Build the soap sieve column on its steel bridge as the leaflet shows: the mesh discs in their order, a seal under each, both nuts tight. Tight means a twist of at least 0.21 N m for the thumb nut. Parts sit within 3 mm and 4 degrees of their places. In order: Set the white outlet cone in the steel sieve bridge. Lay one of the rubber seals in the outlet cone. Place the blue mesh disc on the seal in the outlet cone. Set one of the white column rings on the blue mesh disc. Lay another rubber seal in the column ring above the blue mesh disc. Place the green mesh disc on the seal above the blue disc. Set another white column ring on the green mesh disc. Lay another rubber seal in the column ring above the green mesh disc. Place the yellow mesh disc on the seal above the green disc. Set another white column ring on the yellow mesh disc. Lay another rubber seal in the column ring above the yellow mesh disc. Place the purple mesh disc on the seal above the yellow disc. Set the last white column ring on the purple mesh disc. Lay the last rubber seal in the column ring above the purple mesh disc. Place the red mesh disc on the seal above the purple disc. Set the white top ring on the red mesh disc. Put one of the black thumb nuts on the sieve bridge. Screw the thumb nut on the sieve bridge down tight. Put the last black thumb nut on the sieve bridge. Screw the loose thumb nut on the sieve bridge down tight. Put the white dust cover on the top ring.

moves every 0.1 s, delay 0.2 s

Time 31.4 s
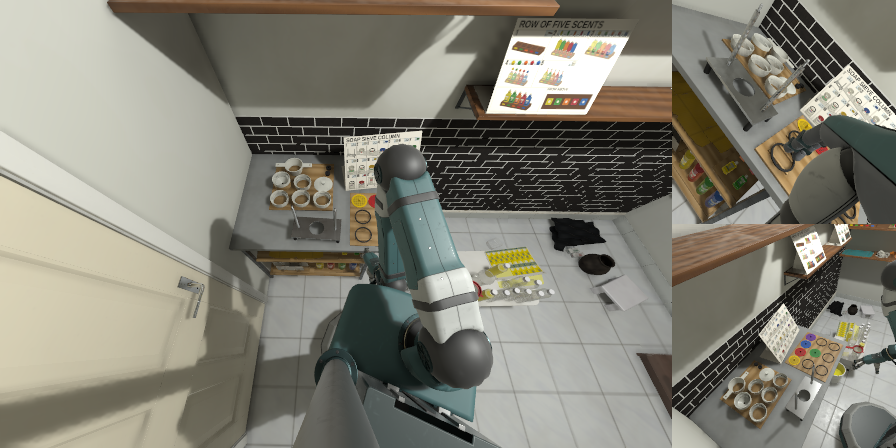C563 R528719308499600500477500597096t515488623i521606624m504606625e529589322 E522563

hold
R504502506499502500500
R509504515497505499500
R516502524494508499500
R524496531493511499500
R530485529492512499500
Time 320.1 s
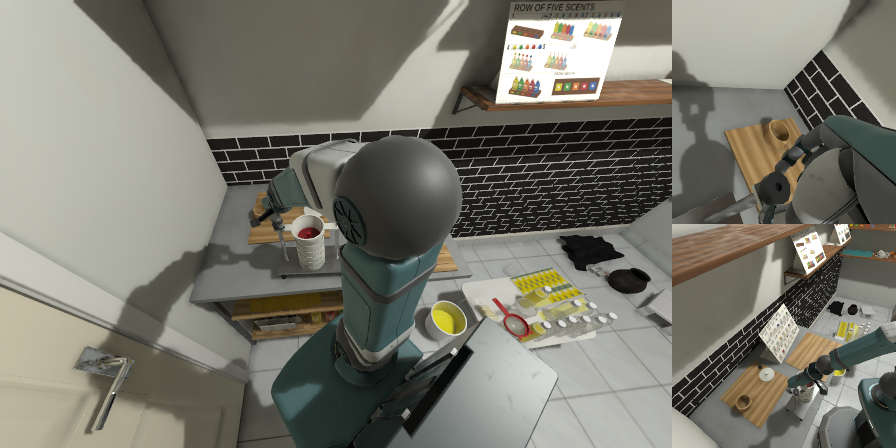C549 R450635365500600500445500584021t508521624i522570625m507545569e509533281 E461549

Rt503512499i498489498
Rt510514499i493486497
Rt512508500i493490497
hold
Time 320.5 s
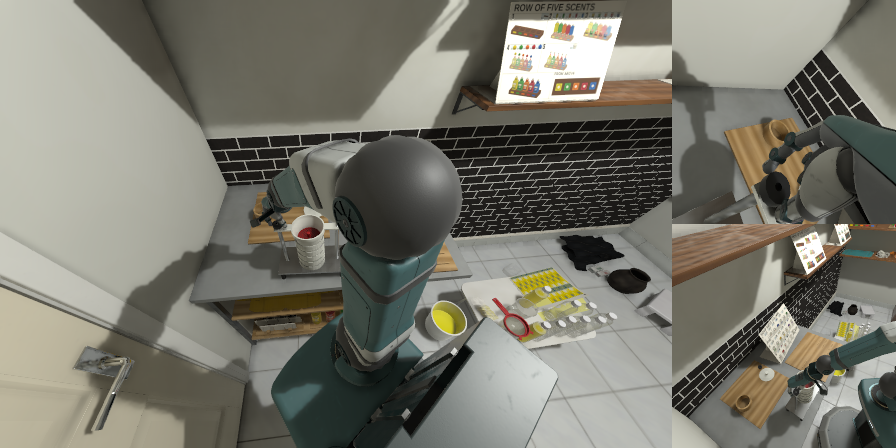C549 R450635365500600500445500584004t498533624i531560625m506545569e509533281 E461549

Rt512506499
Rt512507498i493492496
Rt513508497i492492496
Rt514509497i492492496
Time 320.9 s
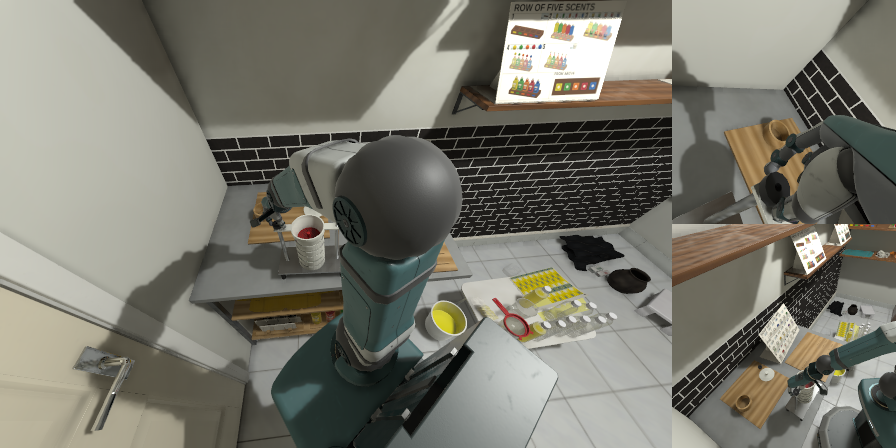C549 R450634365500600500445500584007t501531624i529560625m506545569e509533281 E461549

Rt514510497i492491496
Rt513512496i493489496
Rt511513496
Rt505499500i496501500
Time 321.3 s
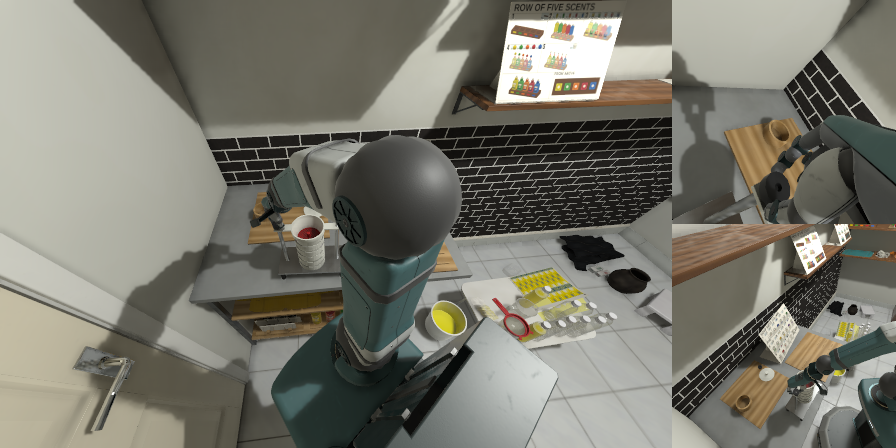C549 R450635365500600500445500584014t510527624i520566625m506545569e508533281 E461549

Rt503497500i498503500
Rt502495500i499505500
R500500500t499496500i502504500
Rt491499500i509501500
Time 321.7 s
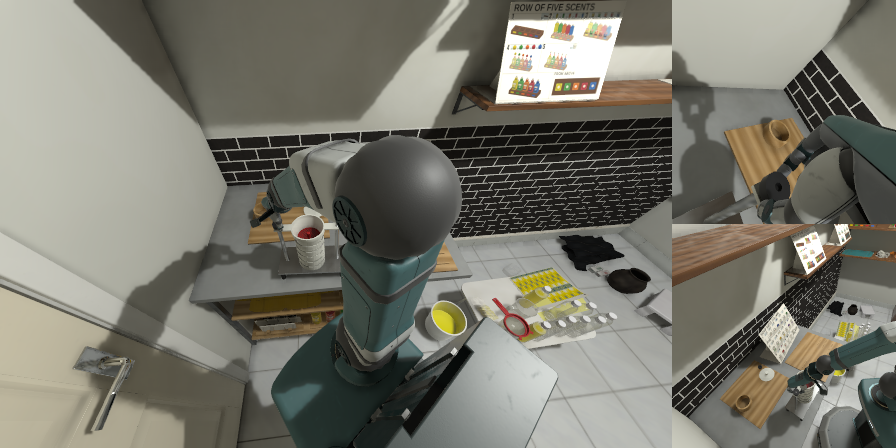C549 R450635365500600500445500584018t516524624i514569625m507545569e509533281 E461549

Rt484504500i516496500
Rt481508500i517492500
Rt488510500i510491500
Rt498511500i501489499
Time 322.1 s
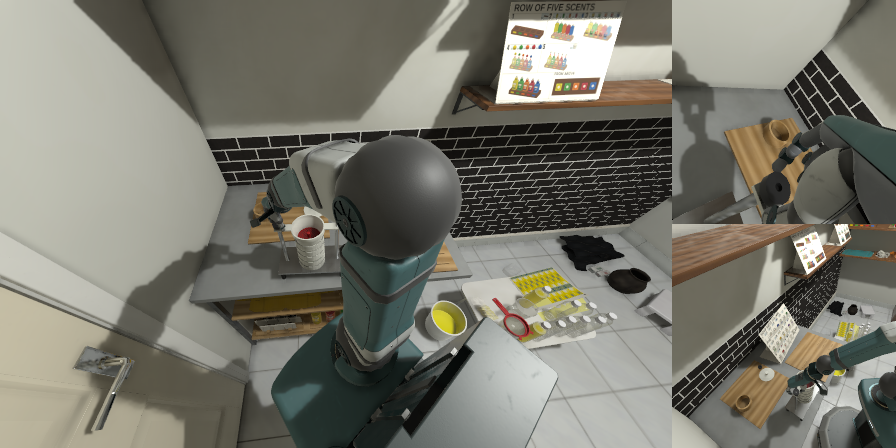C549 R450635365500600500445500584021t508522624i523570625m506545569e509533281 E461549

Rt508513499i494487497
Rt511513498i493487496
Rt511507499i494491497
Rt512506499i494492497
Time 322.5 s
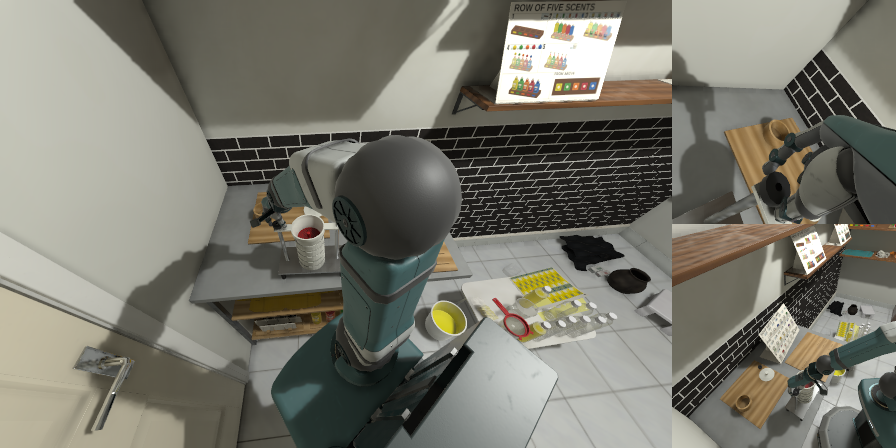C549 R450635365500600500445500584004t498533624i531559625m506545569e509533281 E461549

Rt513506499i493492497
Rt513507498i492493496
Rt514508498i492492496
Rt514510497i492491496
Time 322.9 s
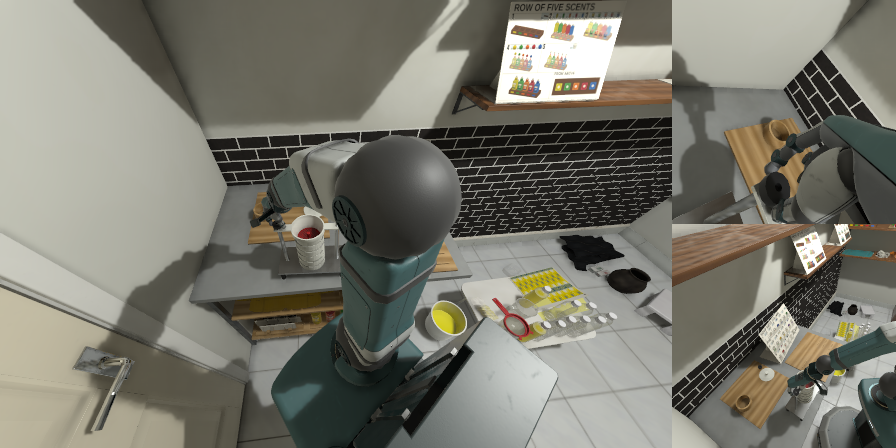C549 R450635365500600500445500584008t502530624i528561625m506545569e508533281 E461549

Rt514511497i493490497
Ri494489496
Rt510513496
Rt504498500i497502500
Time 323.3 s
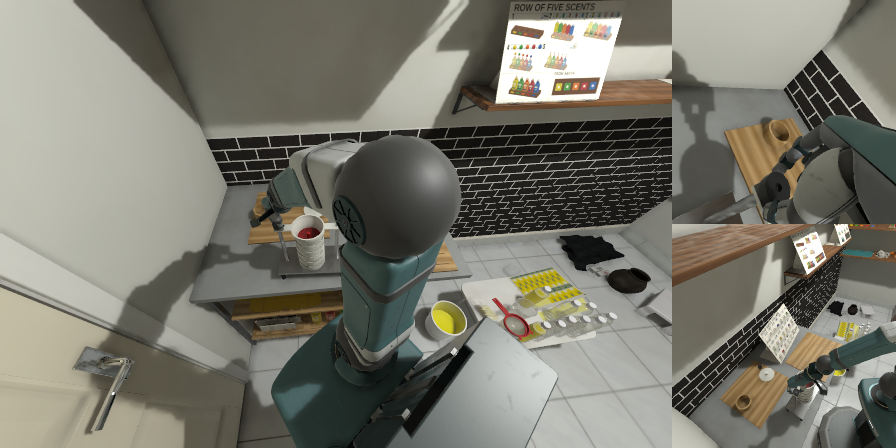C549 R450635365500600500445500584014t511526624i519566625m506545569e508533281 E461549

Rt503495500i499505500
Rt501495500i500505500
Rt494497500i506503500
Rt486502500i513498500
